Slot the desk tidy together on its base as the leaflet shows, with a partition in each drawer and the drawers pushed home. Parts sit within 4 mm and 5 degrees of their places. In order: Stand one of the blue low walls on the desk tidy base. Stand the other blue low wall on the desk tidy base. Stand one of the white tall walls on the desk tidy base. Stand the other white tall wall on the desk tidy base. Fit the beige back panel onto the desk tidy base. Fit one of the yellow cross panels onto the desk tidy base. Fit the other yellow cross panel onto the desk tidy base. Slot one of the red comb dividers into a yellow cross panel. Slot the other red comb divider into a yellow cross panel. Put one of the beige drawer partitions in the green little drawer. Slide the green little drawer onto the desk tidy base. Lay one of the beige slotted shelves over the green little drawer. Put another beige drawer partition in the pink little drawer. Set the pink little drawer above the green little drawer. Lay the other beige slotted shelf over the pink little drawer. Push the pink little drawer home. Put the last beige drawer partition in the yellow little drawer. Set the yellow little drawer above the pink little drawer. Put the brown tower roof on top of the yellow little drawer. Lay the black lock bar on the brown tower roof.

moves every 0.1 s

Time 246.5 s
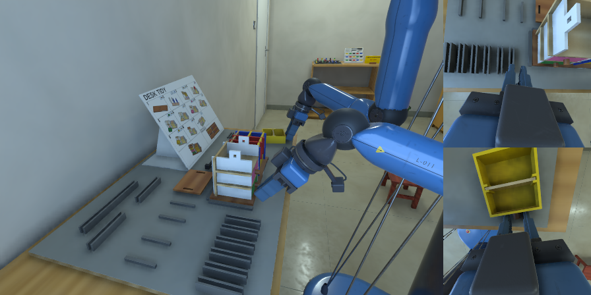C524 R571604503466594505514500599028e621555426 L518582371442577528544500590012e617550310

hold
R501499500500500500472
hold
R500500500
hold
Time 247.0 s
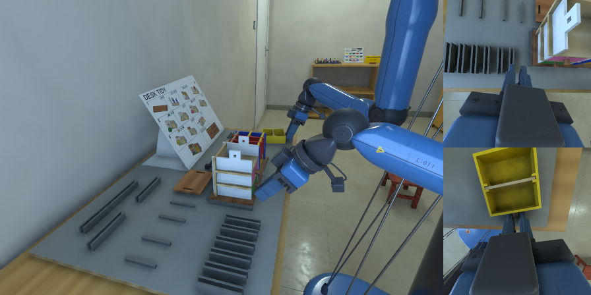C524 R572603503466594505514500599013e621555426 L518582371442577528544500590012e617550310

hold
hold
R499497499
R497483498
R493467497500501500500
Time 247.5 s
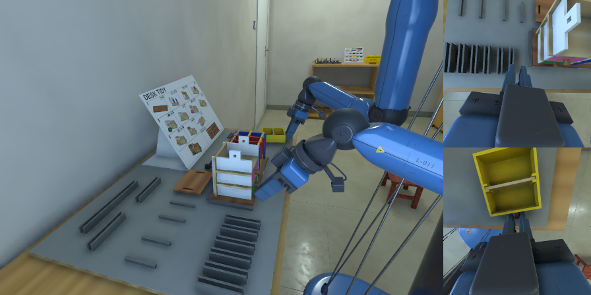C524 R571600503466594505514500599013e621555426 L518582371442577528544500590012e617550310

R484459493502503500500
R476459488503505500500
R469463483503506501500
R466467479504506502500
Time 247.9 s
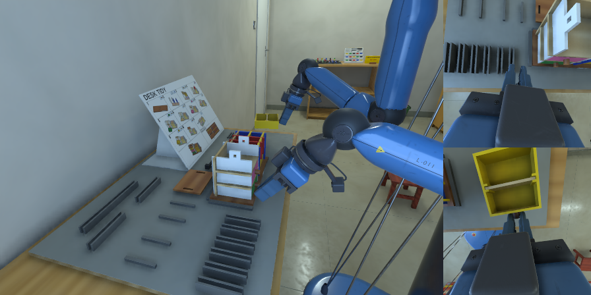C524 R561583498467594512522496598013e621555428 L519582371442577528544500590012e617550310

R466471474505506503500
R467475468506506504500
R472479462506506505500
R478483457505505506500
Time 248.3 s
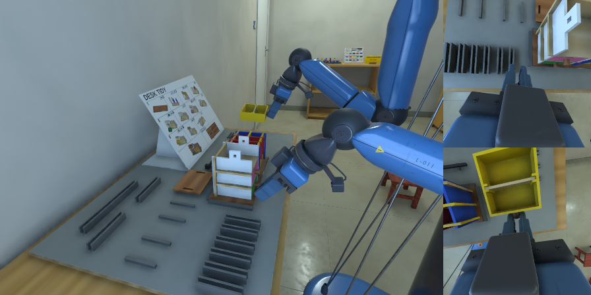C524 R548572487466591522530488595013e624554428 L518582371442577528544500590012e617550310

R487488453505503507500
R495492450504501506500
R502496448502500505500
R507498449500500504500
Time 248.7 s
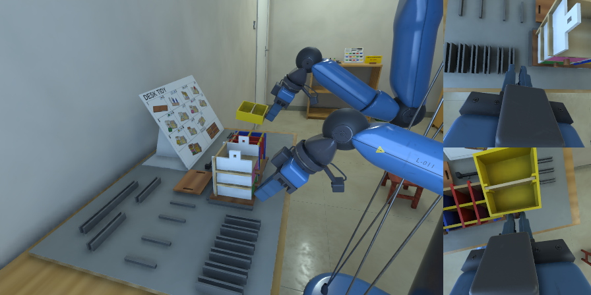C524 R542567466459586531536484592013e636553427 L518582371442577528544500590012e617550310

R512500449499499503500
R515501449498498501500
R516502449497498500500
R517503449497498499500
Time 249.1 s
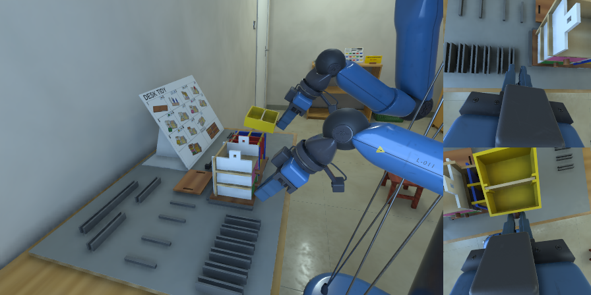C524 R547567440455585529535487593013e645551436 L519582371442577528544500590012e617550310

R518504448496497498500
R518505448495497497500
R516506448494497495500
R514507448493497494500
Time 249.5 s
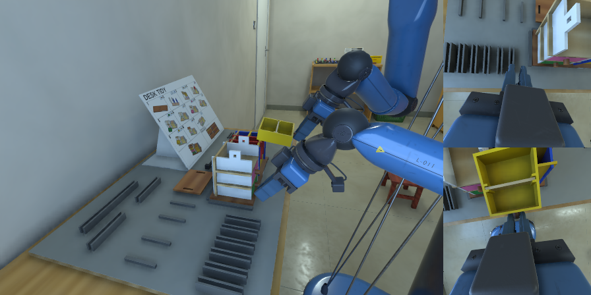C524 R554569416457588522531492595013e638552445 L519582371442577528544500590012e617550310

R509510450493498493500
R503513455493498492500
R494514468494498494500
R487514482496498496500
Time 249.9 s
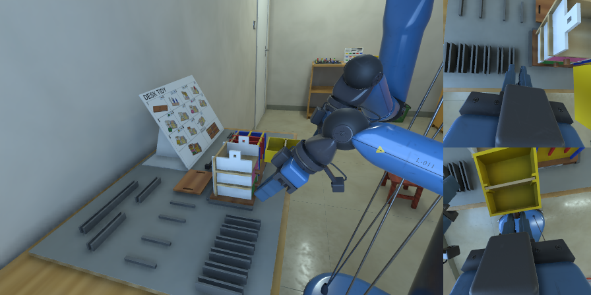C524 R555574398465593512528498596013e628554440 L518582371442577528544500590012e617550310

R486512494498499497500
R490508500499500499500
R494504501
R497501501
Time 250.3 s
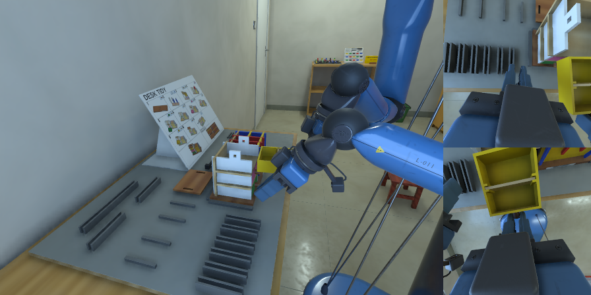C524 R550578396467594510528500596013e626554437 L518582371442577528544500590012e617550310

hold
hold
hold
R496499501
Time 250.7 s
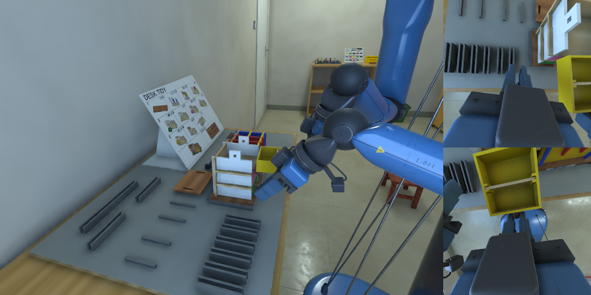C524 R550578396467594510528500596013e626554437 L518582371442577528544500590012e617550310

R492499503
R494499503501501500500
R498500503
R498500502
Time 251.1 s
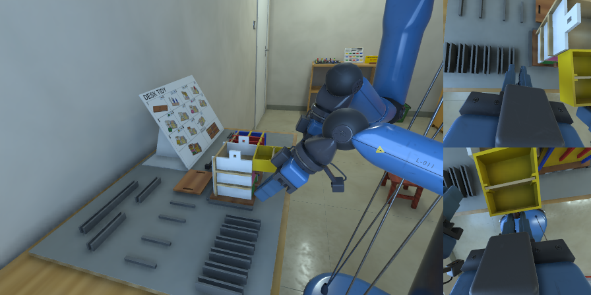C524 R547577398467594511528499596013e625554436 L518582371442577528544500590012e617550310

R497500502
R497499500500501500500
R497499498500502500500
R498500497
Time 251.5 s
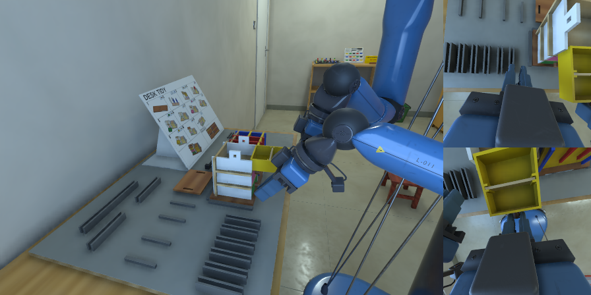C524 R546577398468594511530499595013e624554435 L518582371442577528544500590012e617550310

R499500498500501500500
hold
hold
hold
R490500503
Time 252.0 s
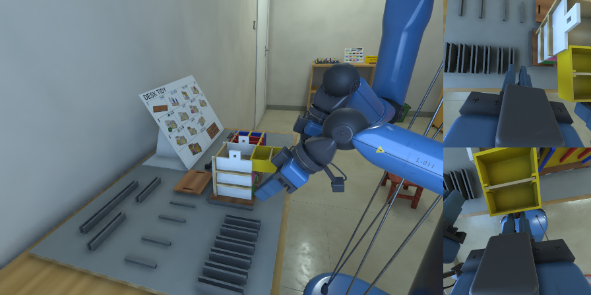C524 R546577397468594511531499595013e623555434 L518582371442577528544500590012e617550310

R479500506500501501500
R473500507
R471500508500501500500
R470500508500501500500
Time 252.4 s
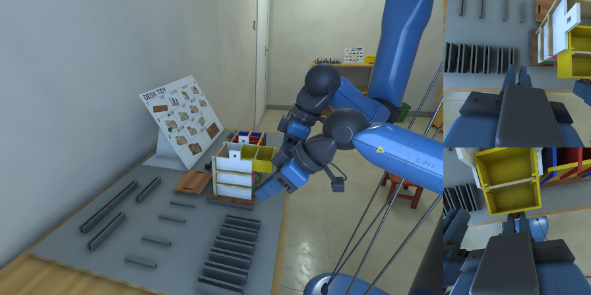C524 R537578400468594512532499595013e617555430 L518582371442577528544500590012e617550310

R471500508500501501500
R478501506
R486502504
R493501502
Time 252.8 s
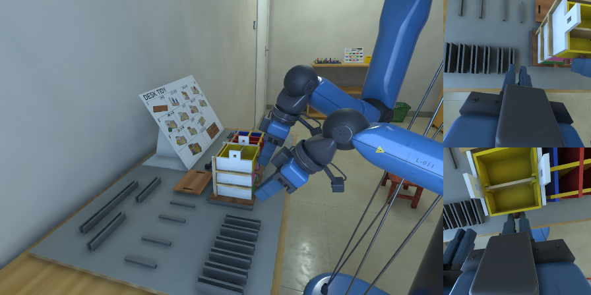C524 R525579404468594512533500594013e611554427 L518582371442577528544500590012e617550310

R498500501
hold
hold
R500500500500501500515
hold
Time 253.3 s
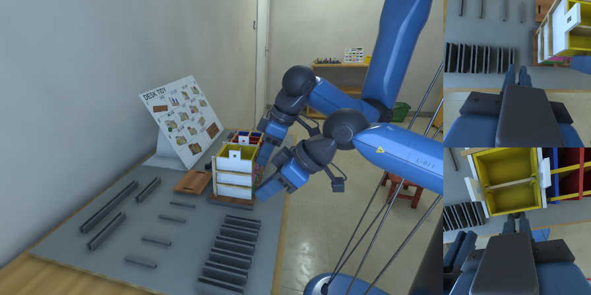C524 R524579404467594512533500594013e611554427 L518582371442577528544500590012e617550310

hold
hold
hold
hold
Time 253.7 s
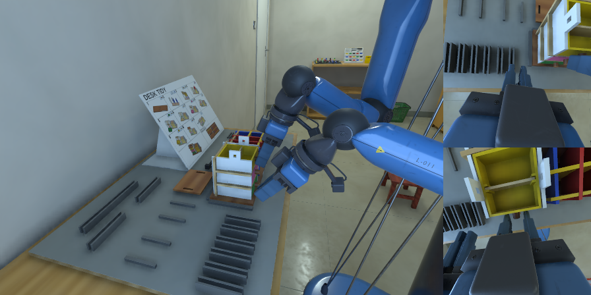C524 R524579404467594512534500594028e611554427 L518582371442577528544500590012e617550310

R501498500
R506489499
R510481497
R507486498
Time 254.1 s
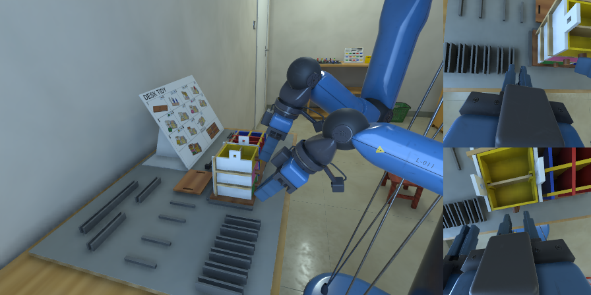C524 R527574403467594512534500594028e611554427 L518582371442577528544500590012e617550310

R502496499
R500500500
hold
R500498500500499500540
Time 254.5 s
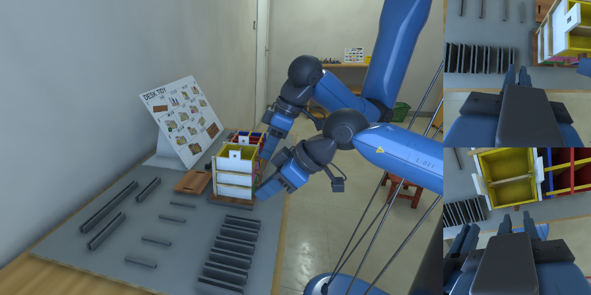C524 R527573403467594512533500594028e610554427 L518582371442577528544500590012e617550310

R497489502501497501540
R492480505501494502540
R479474510502489502540
R465472515503484503540
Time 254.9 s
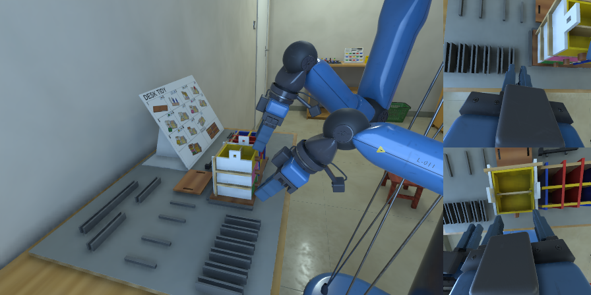C524 R520564407463593509520498598071e606554426 L519582371442576528544500590012e617550310

R456477518503480503530
R452484519504478502500
R450491518504476500500
R450499517505474499500
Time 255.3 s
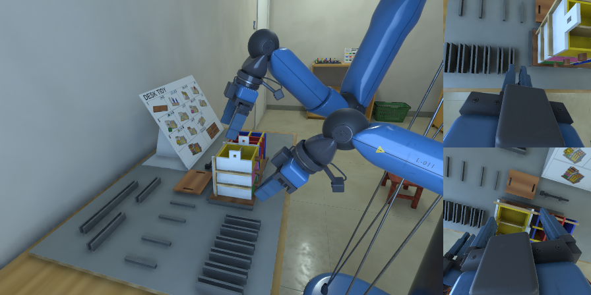C524 R499558416461592501485493599094e590550426 L518582371442577528544500590012e617550310

R452509515505472497500
R455518512506471495500
R461526510506471493500
R468533507506471492500
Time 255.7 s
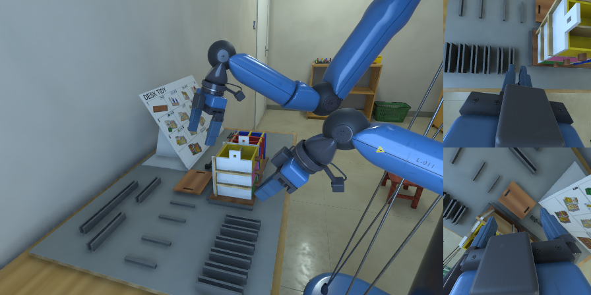C524 R480567422471596493443489581094e573542429 L518582371442577528544500590012e617550310

R477539503507471491500
R484543500508471490500
R491544498508473489500
R498543497507476489500
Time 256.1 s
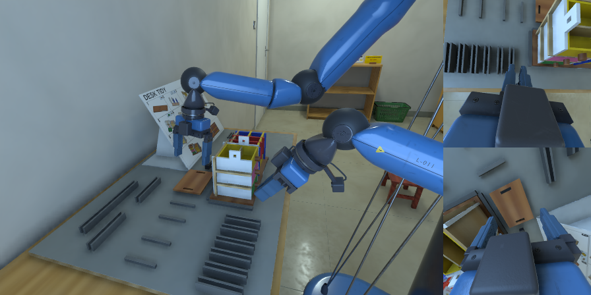C524 R474586422491599495413495549094e560533429 L518582371442577528544500590012e617550310

R502537496506481492500
R504529497505487494500
R504518498503493496500
R502508499501497499500
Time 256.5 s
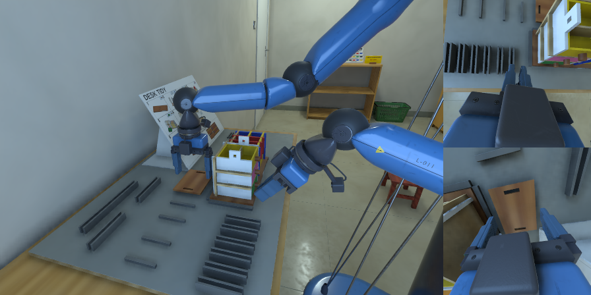C524 R475597421500600500406500533094e554527427 L518582371442577528544500590012e617550310

R501503499
hold
R501500499500500500500
hold
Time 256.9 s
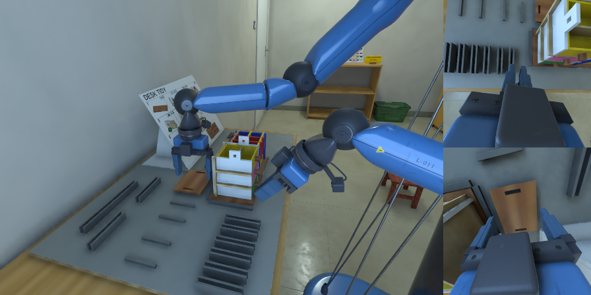C524 R475597421500600500405500533094e554527427 L518582371442577528544500590012e617550310

R500500500
hold
R500505500
R500516500
R501517500
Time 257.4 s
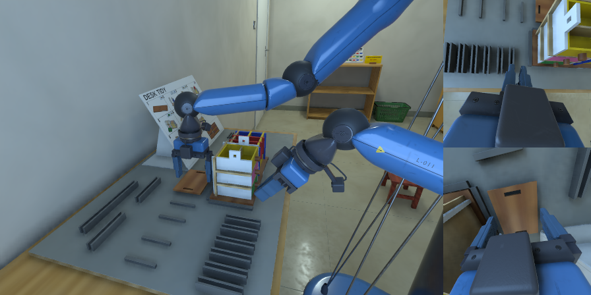C524 R475601421500600500405500533094e553527427 L519582371442577528544500590012e617550310

R500508500
hold
hold
hold
R501500500500500500460
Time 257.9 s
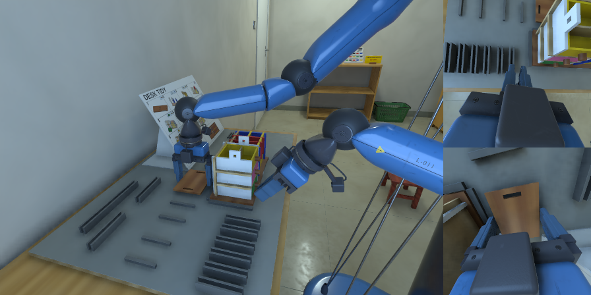C524 R475603421500600500405500533094e553526427 L518582371442577528544500590012e617550310

R500500500500500500460
R500500500500500500460
R500499500
R501499500500500500460
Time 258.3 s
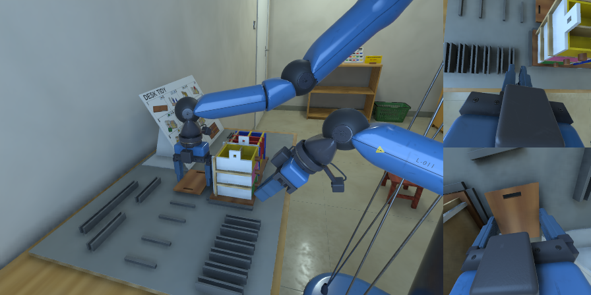C524 R475603421500600500405500533089e553526427 L518582371442577528544500590012e617550310

R500499500500500500490
R500500500500500500490
R500500500500500500490
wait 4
R500497500 L500498500
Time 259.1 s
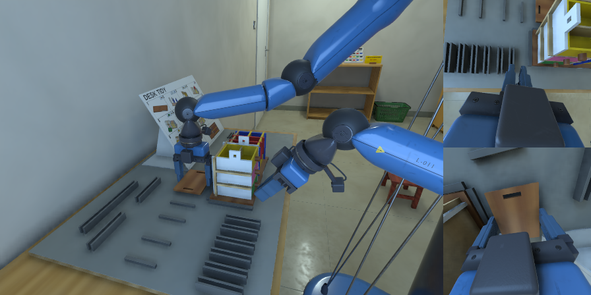C524 R475603421500600500405500533089e553526427 L518582371442577528544500590012e617550310

R500492500e500492500 L500492500e500492500
R500484500e500483500 L500484500e500483500
R500477500e500479500 L500477500e500479500
R501473500e502481500 L501474500e499480501
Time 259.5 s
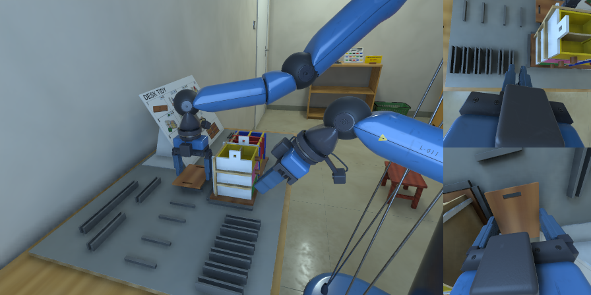C524 R475598421500600500405500533089e553520427 L518577371442577528544500590012e617544310

R501476500e501481500 L501477500e499480501
R500480500e500480500 L500480500e500480500
R500480500e500480500 L500480500e500480500
R500479500e500480500 L500480500e500480500
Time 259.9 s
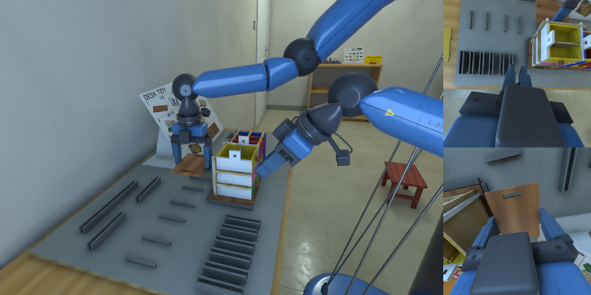C524 R475586421500600500405500533089e554512427 L518565371442577528544500590012e617535310

R500481500e499479500 L500481500e500480500
R500486500e498478500 L500486500e501480500
R500493500e498486500 L500493500e501488500
hold
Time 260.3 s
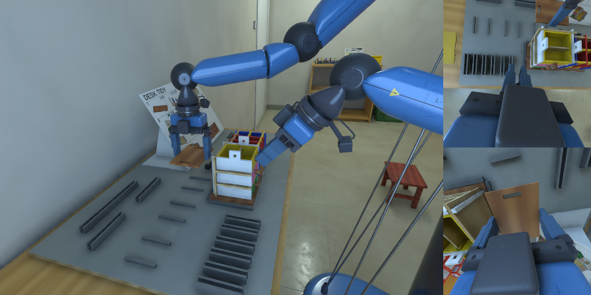C524 R475580421500600500405500533089e553503427 L518560371442577528544500590012e617527310

hold
L500499500
hold
R501497499
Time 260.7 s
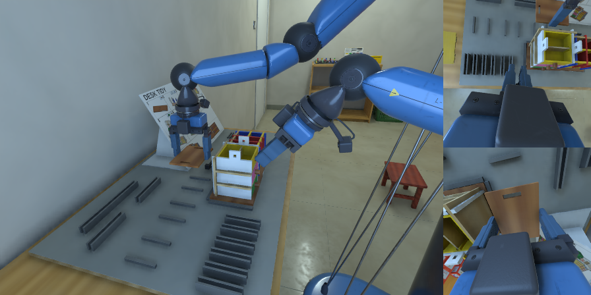C524 R475581421500600500405500533089e553504427 L518560371442577528544500590012e617527310

R507483494499501500500
R515466487498501499500
R525460483
R534462480499500499500
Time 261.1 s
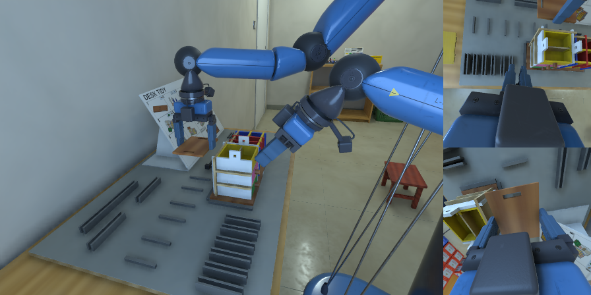C524 R481568416500600498406501534089e561511425 L518560371442577528544500590012e617527310

R543473479500499499500
R548484480
R548496482501500500500
R543504485502500500500
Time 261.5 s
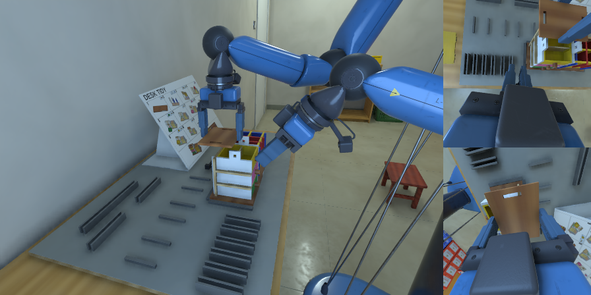C524 R501561407500600498406500533089e577521423 L518560371442577528544500590012e617527310

R529506491
R513504497
R504503500
R501502500
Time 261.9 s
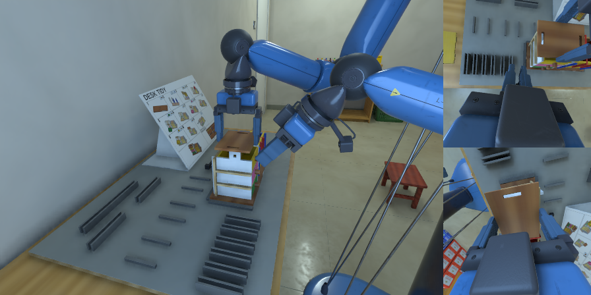C524 R509562404500600500406500533089e583525422 L519559371442576528544500590012e617527310

hold
R501500500
hold
hold
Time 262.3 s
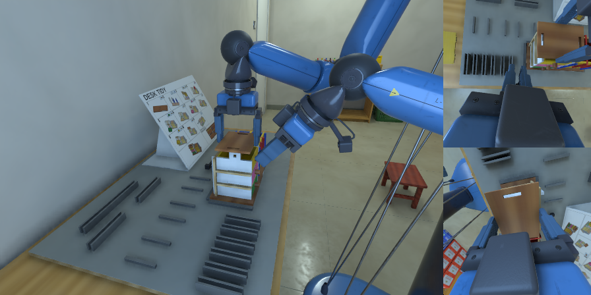C524 R509563404500600500406500533089e584525423 L518560371442577528544500590012e617527310

hold
L500500500
hold
R501500504
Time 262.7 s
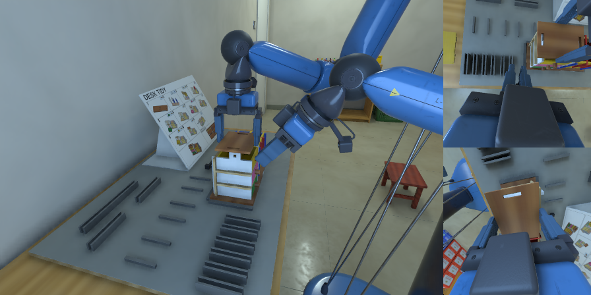C524 R509563404500600500406500533089e584525423 L518560371442577528544500590012e617527310

R503501508
R503501510
R503501510
R502503507
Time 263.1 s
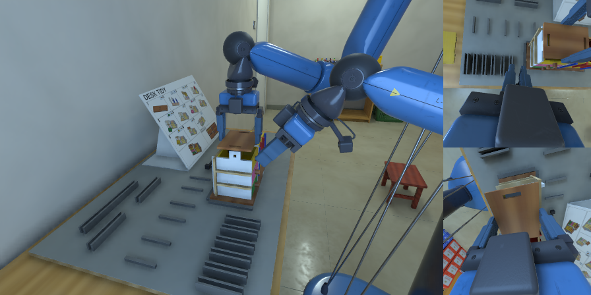C524 R510564408500600500406500533089e585526424 L518560371442577528544500590012e617527310

R501504503
R500505500
R500506500
R500504500
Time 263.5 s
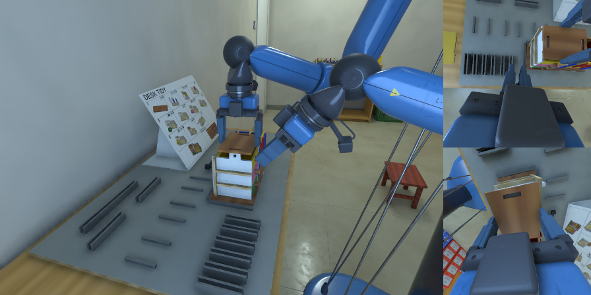C524 R510566409500600500406500533089e586526424 L518560371442577528544500590012e617527310

hold
hold
R500498500
R500496500
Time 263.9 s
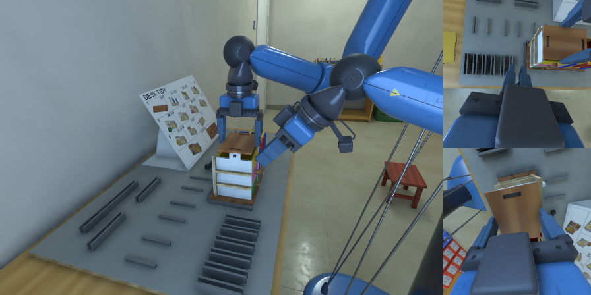C524 R510565409500600500406500533089e586526424 L518560371442577528544500590012e617527310

R500499500
R501503500
R501503500
hold
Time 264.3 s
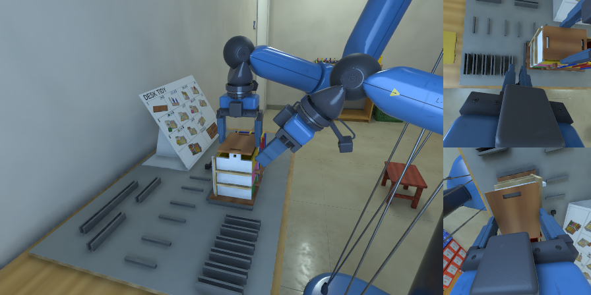C524 R510566409500600500406500533089e586526424 L518560371442576528544500590012e617527310

hold
R500508499
R500515499
R500513500
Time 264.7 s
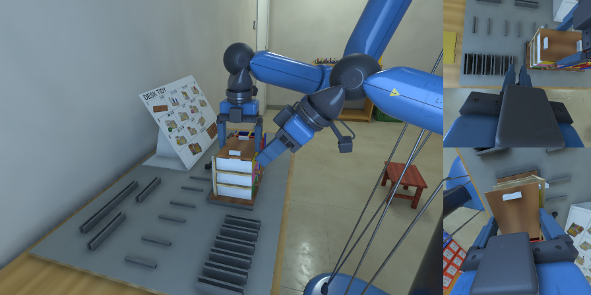C524 R510570409500600500406500533089e587526425 L518560371442577528544500590012e617527310

R500508500
R500504500
hold
hold
hold
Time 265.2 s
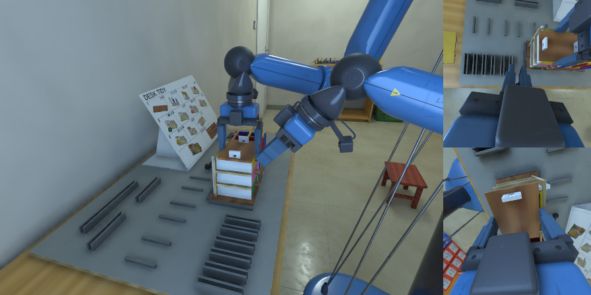C524 R510572409500600499406500533089e587526425 L519560371442576528544500590012e617527310

R500501501501500500510
hold
hold
hold
